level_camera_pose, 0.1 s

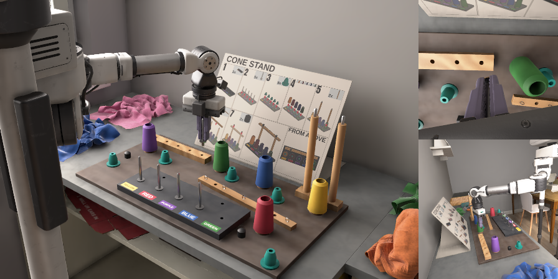R -10 586 1263, 0 100 0, 91 0 -41, 7. Base. Camera 687, 0 43 90, 100 -1 0
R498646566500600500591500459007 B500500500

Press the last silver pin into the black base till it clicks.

R499643554500600500591500459000
